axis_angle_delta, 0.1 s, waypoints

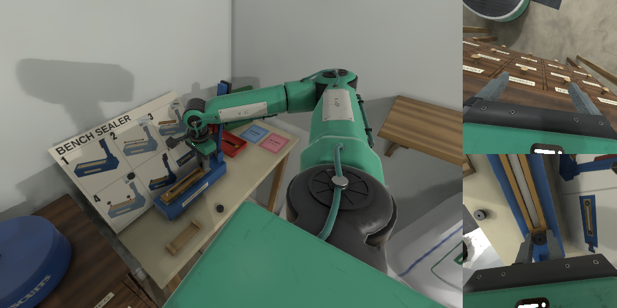R 483 -453 86, -1 -1 -100, 98 -21 -1, 24. L 396 420 149, 0 0 -100, 0 100 0, 110. Base. Head -56 43. Camera 109 -69 628, 40 -61 -68, -83 -56 1

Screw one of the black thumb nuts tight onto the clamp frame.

right position: 0.0 0.0 0.0; rotation: -0.01 -0.01 -1.00 39.2; gripper: 1.9
left position: 0.0 0.1 -0.1; rotation: -0.30 -0.82 0.49 0.1
base: 0.0 0.0 0.0
head: 0.1 0.0
